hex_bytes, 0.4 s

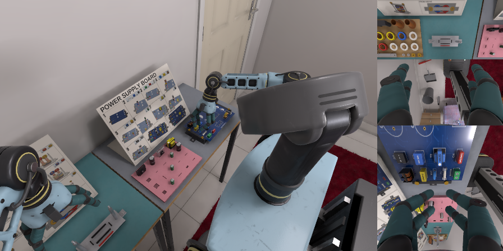R 69 713 664, -22 93 -30, 80 -1 -60, 21, tips 19 -19 131, 19 19 131, -19 18 131, -19 -19 131. L -268 495 164, 0 100 0, 61 0 79, 112, tips 19 66 131, 19 -66 131, -19 -66 131, -19 66 131. Base. Camera 814, 1 73 68, 100 -2 0

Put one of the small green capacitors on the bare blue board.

3CE71D9B880388A7FCCE68008008008008008008008008008008008008017FC801800800800000800800800800800800800800800800800800800800800
